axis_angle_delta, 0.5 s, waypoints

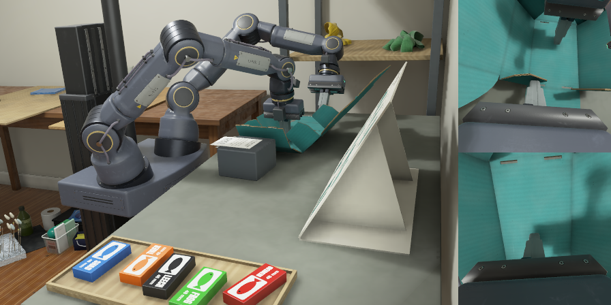R 466 134 816, 0 17 -99, 100 -2 0, 0. L 530 290 863, -1 -58 -82, -100 1 0, 0. Base. Camera 951 -1159 1237, -44 84 -31, 89 45 -6

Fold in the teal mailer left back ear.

right position: 0.0 0.1 -1.1; rotation: 0.09 0.99 0.14 0.3
left position: 2.0 -5.4 -2.5; rotation: -0.66 0.63 -0.41 0.2; gripper: 0.0
base: 0.0 0.0 0.0
